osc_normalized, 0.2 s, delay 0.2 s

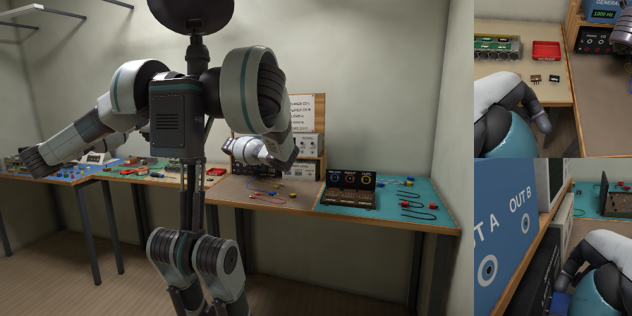R 787 81 888, 54 -4 -84, -5 -100 2, 16, tips 22 33 133, 26 83 136, 8 56 78. L 405 412 1042, -17 -57 -80, -93 -17 32, 20, tips 24 -30 133, 26 -86 135, 8 -55 93. Base. Camera -743 -476 1383, 88 41 -24, 41 -91 -6

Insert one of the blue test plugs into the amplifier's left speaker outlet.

[-0.048, 0.000, 0.000, 0.000, 0.000, 0.000, 0.64, 0.003, -0.009, 0.000, 0.000, 0.010, 0.003, 0.000, 0.000, 0.000, 0.000, 0.000, 0.000, 0.000, 0.000, 0.000, 0.66, 0.000, 0.000, 0.000, 0.000, 0.000, 0.000, 0.000, 0.000, 0.000, 0.000, 0.000, 0.000]
